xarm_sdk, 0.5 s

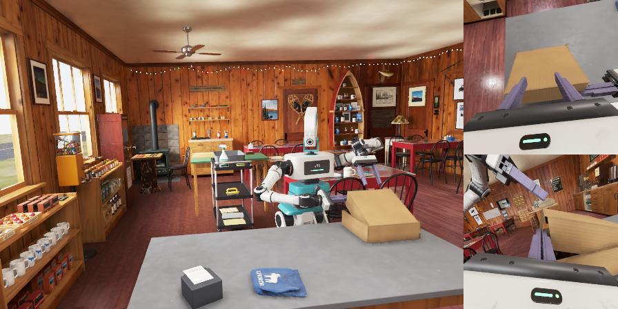R 536 -45 165, 17 99 0, 88 -15 -44, 2. L 595 73 256, 60 -10 -79, -17 -99 0, 75. Base. Camera 1983 -1166 672, -95 28 -13, 29 96 -4
right.set_servo_cartesian([536.2, -45.0, 164.9, -90.1, -63.6, -9.6])
right.set_gripper_position(14)
left.set_servo_cartesian([594.9, 72.6, 255.8, -179.9, -37.4, -9.9])
left.set_gripper_position(498)
base.move(0.0, 0.0, 0.0)

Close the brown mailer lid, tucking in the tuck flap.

right.set_servo_cartesian([538.3, -45.0, 165.2, -90.0, -64.2, -9.5])
right.set_gripper_position(0)
left.set_servo_cartesian([671.7, 62.1, 218.6, -179.7, -35.5, -9.7])
base.move(-0.1, 0.0, 0.0)
